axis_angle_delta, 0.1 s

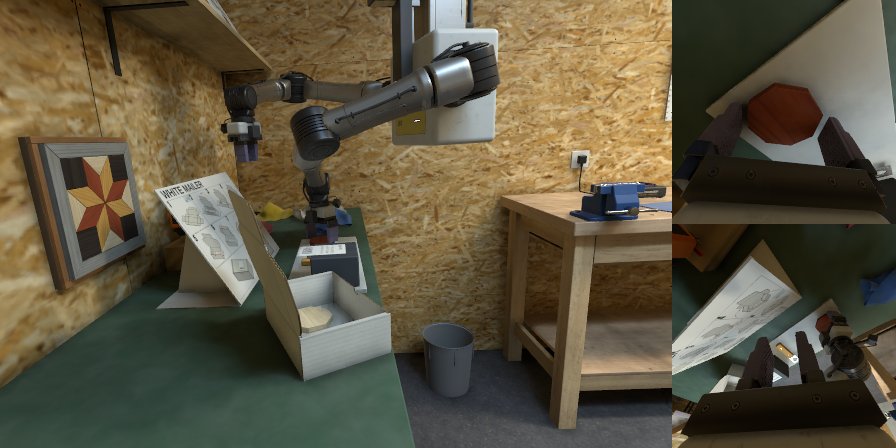R 552 -150 306, 0 0 -100, -67 -74 0, 30. L 341 -144 35, 0 0 -100, -54 84 0, 94. Base. Camera 528 1013 343, -20 -95 -22, -98 21 -6

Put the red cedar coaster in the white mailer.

right position: 0.1 0.0 0.0
left position: 0.0 0.0 -1.1; rotation: -0.26 -0.95 -0.19 0.1
base: 0.0 0.0 0.0
